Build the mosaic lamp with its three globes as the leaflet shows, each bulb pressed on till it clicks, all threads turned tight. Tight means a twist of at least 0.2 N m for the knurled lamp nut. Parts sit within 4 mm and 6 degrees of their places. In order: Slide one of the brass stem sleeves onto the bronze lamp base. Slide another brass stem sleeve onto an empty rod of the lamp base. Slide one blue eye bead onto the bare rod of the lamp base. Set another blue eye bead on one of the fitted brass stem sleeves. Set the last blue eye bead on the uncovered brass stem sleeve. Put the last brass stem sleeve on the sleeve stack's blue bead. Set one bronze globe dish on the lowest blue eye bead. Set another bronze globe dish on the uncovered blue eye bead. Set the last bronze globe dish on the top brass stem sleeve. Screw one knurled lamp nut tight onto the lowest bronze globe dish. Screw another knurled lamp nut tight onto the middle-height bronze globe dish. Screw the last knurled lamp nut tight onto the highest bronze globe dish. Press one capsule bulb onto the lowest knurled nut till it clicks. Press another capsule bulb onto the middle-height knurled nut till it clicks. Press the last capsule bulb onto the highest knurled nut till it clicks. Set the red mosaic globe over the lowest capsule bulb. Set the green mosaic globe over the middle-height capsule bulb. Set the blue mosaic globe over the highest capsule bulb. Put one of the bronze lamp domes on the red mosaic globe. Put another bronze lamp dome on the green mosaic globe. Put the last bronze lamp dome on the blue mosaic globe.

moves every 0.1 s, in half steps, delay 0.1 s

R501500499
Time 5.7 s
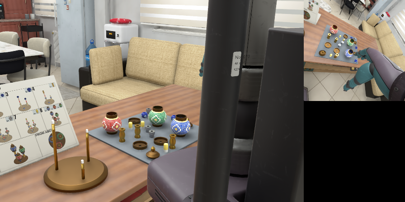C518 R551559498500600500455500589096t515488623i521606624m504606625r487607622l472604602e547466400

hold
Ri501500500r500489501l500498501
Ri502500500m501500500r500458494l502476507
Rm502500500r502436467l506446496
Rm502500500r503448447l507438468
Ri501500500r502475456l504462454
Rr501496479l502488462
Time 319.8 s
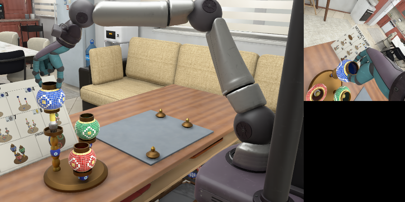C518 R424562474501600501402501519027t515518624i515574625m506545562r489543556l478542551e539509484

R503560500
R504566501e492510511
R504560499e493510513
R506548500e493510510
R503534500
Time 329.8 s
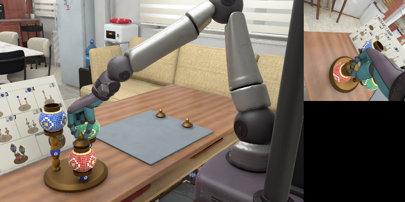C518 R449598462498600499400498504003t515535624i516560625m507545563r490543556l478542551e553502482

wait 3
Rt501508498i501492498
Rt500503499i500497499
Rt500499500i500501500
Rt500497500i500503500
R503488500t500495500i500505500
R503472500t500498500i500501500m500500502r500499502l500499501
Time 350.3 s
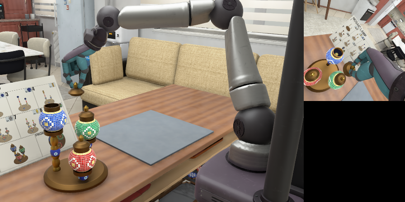C518 R438565486500600500401500515004t516533624i516559626m507545563r490543556l478542551e556507491

R415496418501490501500e406528488
R441520443501492501500
R470532468
R491526489
hold
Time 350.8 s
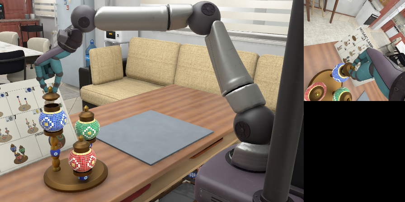C518 R424566473500600500400500509004t516533624i516559626m507545563r490543556l478542551e540512489

R503504500
hold
hold
hold
Rt500511497
hold
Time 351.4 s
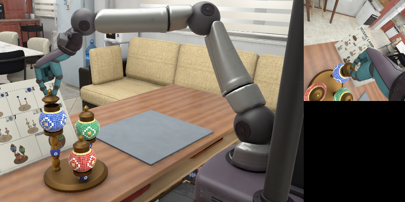C518 R424567473500600500400500509004t516533624i516559626m507545563r490543556l478542551e539512489

R506498503
hold
R506498503
hold
hold
R503504500
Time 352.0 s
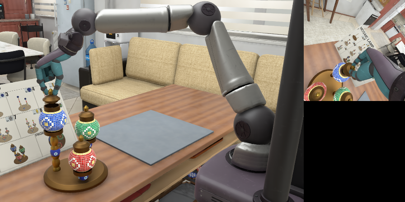C518 R424567474500600500400500509004t515533624i516559626m507545563r490543556l478542551e540512489

R503510500497500500500
R503516500
R504518501
R504518501
R503518500
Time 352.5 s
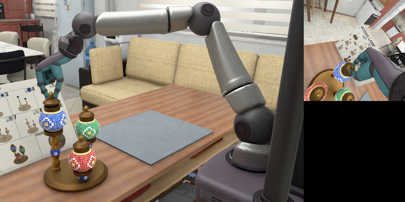C518 R424570474500600499400500509004t515533624i516559626m507545563r490543556l478542551e539512490

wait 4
Rt501506498i501494498
Rt500499500i500499500
Rt500498500i500502500
Rt500496500i500504500
R504492501t500493500i499508500m500500502r500499502l500499501
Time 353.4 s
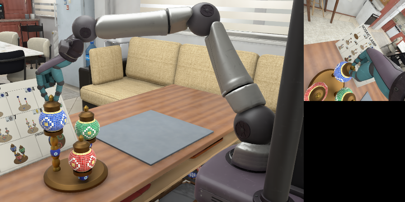C518 R424572474500600499400500509006t515532624i516560626m507545563r490543556l478542551e539513490

R504480501t500499500i499503500
R506454500t500489500i499511500m500499507r500498506l501498505
R514434497t500479500i500521499m500499504r500499504l501499504
R545428491t500468500i500531499m499499507r500497504
R579436484t500470499i500532498m499500506r500498503l500500502e573460485
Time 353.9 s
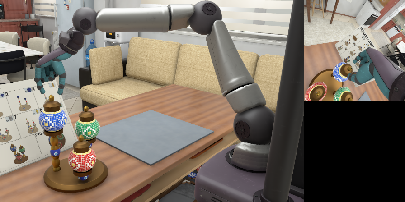C518 R425565473500600499400500509032t515514625i515580626m507544568r490541561l479540555e540511489

R604452481t500479498r500499503e600452480
R616466478r500500502l500500502e611454471
R617476477r500500502l500500502e611456463
R610482478r500500502e605464460
R587488481l500500502
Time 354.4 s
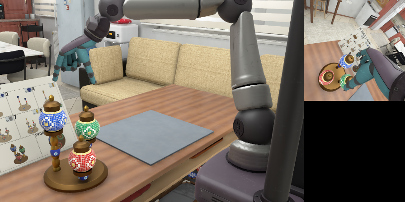C518 R446556469499600499400499509072t515488623i515606623m506544574r490539565l478540558e560502484

R562492488r500501501
R535496492
Rl501499500
hold
hold
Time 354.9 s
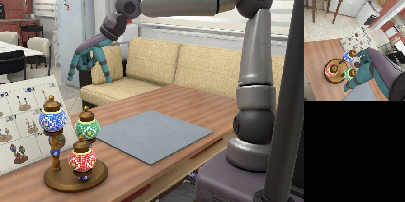C518 R456555467500600499400500509072t515488623i515606623m506544574r490540566l479539559e572498479

hold
hold
hold
hold
hold
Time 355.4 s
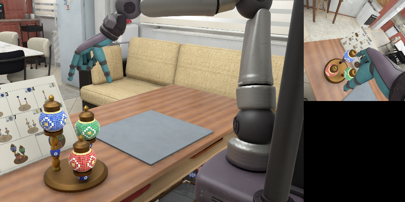C518 R456555467500600499400500509072t515488623i515606623m506544574r490540566l479539559e572498479

hold
hold
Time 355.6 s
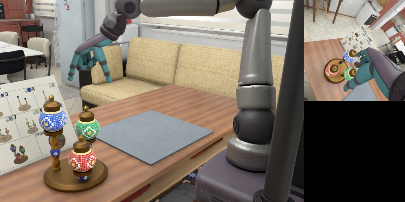C518 R456555467500600499400500509072t515488623i515606623m506544574r490540566l479539559e572498479

hold
hold
hold
hold
hold
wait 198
done
